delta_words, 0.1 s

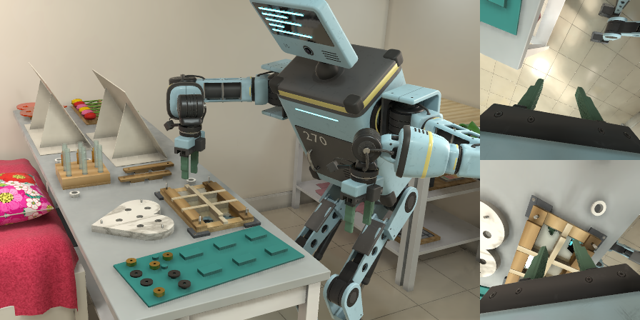R -135 646 1667, -1 100 0, 39 0 92, 48. L 317 640 1328, 0 100 0, 75 0 66, 62. Base. Camera 727, 1 34 94, 100 -3 0

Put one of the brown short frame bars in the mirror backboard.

R left 29 away 54 ccw 12 L close 1 B500500500
